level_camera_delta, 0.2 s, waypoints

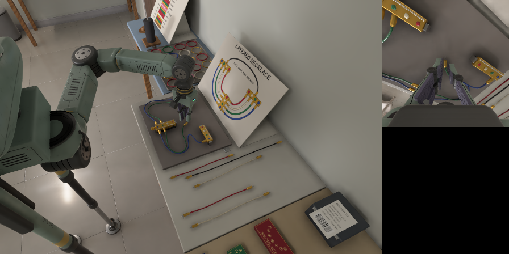R -34 730 674, 0 100 0, 82 0 -57, 14. Base. Camera 1593, -1 77 64, 100 2 0

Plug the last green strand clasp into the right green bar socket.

R498503498500500500500 B500500500
